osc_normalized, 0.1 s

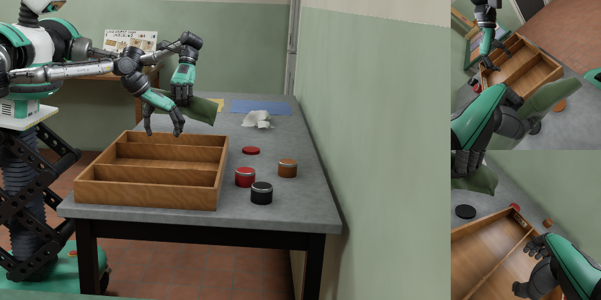R 563 -269 952, 0 5 -100, 96 27 1, 60, tips 15 9 124, 21 84 125, 4 84 125, -13 85 121, -28 87 110. L 560 -11 979, -7 13 -99, 10 99 12, 0, tips 17 -34 124, 22 -50 126, 4 -47 124, -13 -47 122, -28 -51 109. Base. Camera 829 -1531 1325, -6 95 -32, 100 7 3

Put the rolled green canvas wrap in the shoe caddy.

[0.000, 0.000, 0.000, 0.000, 0.000, 0.000, -0.26, 0.000, 0.000, 0.000, 0.000, 0.000, 0.000, 0.000, 0.000, 0.000, 0.000, 0.000, 0.000, 0.000, 0.000, 0.000, 0.000, 0.000, 0.000, 0.000, 0.000, 0.000, 1.00, 0.000, 0.000, 0.000, 0.000, 0.000, 0.000, 0.000, 0.000, 0.000, 0.000, 0.000, 0.000, 0.000, 0.000, 0.000, 0.001, -0.028, 0.000]
